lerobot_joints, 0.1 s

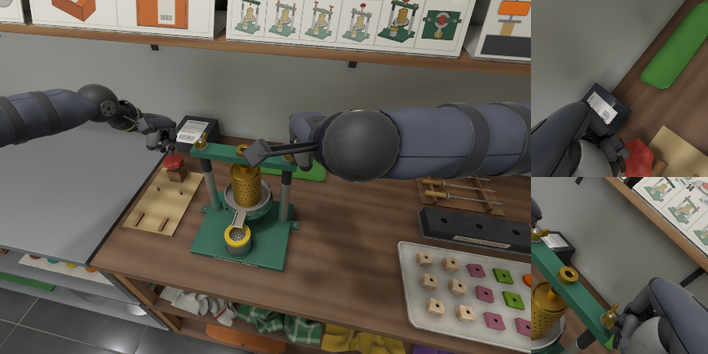R joints 100 30 -90 128 -134 84 -92, 485 -9 251, 28 7 -96, 93 24 29, 0, tips 21 44 80, 17 50 125, 6 43 75, -10 40 66, -22 39 60. L joints 101 58 -116 86 97 -37 0, 624 330 112, 0 1 -100, -90 43 0, 0, tips 21 -44 80, 17 -48 125, 6 -44 74, -10 -40 66, -23 -39 59. Torso joints 640. Base. Camera 130 9 572, 68 8 -73, 11 -99 0
{"right_j1.pos": 100.4, "right_j2.pos": 29.8, "right_j3.pos": -90.4, "right_j4.pos": 128.2, "right_j5.pos": -133.9, "right_j6.pos": 83.9, "right_j7.pos": -92.2, "right_grip.pos": 0, "right_thumb_x.pos": 21.2, "right_thumb_y.pos": 44.4, "right_thumb_z.pos": 80.1, "right_index_x.pos": 16.9, "right_index_y.pos": 49.6, "right_index_z.pos": 125.0, "right_middle_x.pos": 5.7, "right_middle_y.pos": 43.4, "right_middle_z.pos": 74.5, "right_ring_x.pos": -10.1, "right_ring_y.pos": 40.2, "right_ring_z.pos": 66.0, "right_little_x.pos": -21.9, "right_little_y.pos": 38.7, "right_little_z.pos": 60.1, "left_j1.pos": 101.3, "left_j2.pos": 58.4, "left_j3.pos": -115.8, "left_j4.pos": 85.9, "left_j5.pos": 97.0, "left_j6.pos": -37.4, "left_j7.pos": -0.4, "left_grip.pos": 0, "left_thumb_x.pos": 20.6, "left_thumb_y.pos": -44.3, "left_thumb_z.pos": 80.4, "left_index_x.pos": 17.1, "left_index_y.pos": -48.3, "left_index_z.pos": 124.6, "left_middle_x.pos": 6.0, "left_middle_y.pos": -43.9, "left_middle_z.pos": 74.1, "left_ring_x.pos": -9.9, "left_ring_y.pos": -40.3, "left_ring_z.pos": 66.0, "left_little_x.pos": -22.6, "left_little_y.pos": -38.7, "left_little_z.pos": 59.4, "t1.pos": 640.5, "forward.pos": 0.0, "left.pos": 0.0, "turn_left.pos": 0.0}

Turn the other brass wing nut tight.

{"right_j1.pos": 100.4, "right_j2.pos": 26.0, "right_j3.pos": -90.4, "right_j4.pos": 126.2, "right_j5.pos": -133.9, "right_j6.pos": 85.0, "right_j7.pos": -91.1, "right_grip.pos": 0, "right_thumb_x.pos": 21.2, "right_thumb_y.pos": 44.3, "right_thumb_z.pos": 80.4, "right_index_x.pos": 16.7, "right_index_y.pos": 48.5, "right_index_z.pos": 124.3, "right_middle_x.pos": 5.7, "right_middle_y.pos": 43.4, "right_middle_z.pos": 74.5, "right_ring_x.pos": -10.0, "right_ring_y.pos": 40.1, "right_ring_z.pos": 66.6, "right_little_x.pos": -21.5, "right_little_y.pos": 39.0, "right_little_z.pos": 60.5, "left_j1.pos": 101.2, "left_j2.pos": 58.4, "left_j3.pos": -115.8, "left_j4.pos": 85.8, "left_j5.pos": 97.1, "left_j6.pos": -37.4, "left_j7.pos": -0.5, "left_grip.pos": 0, "left_thumb_x.pos": 20.5, "left_thumb_y.pos": -44.4, "left_thumb_z.pos": 80.4, "left_index_x.pos": 16.7, "left_index_y.pos": -48.0, "left_index_z.pos": 124.9, "left_middle_x.pos": 6.0, "left_middle_y.pos": -43.9, "left_middle_z.pos": 74.1, "left_ring_x.pos": -9.9, "left_ring_y.pos": -39.6, "left_ring_z.pos": 66.1, "left_little_x.pos": -22.6, "left_little_y.pos": -38.7, "left_little_z.pos": 59.3, "t1.pos": 640.4, "forward.pos": -0.2, "left.pos": 0.0, "turn_left.pos": 0.0}
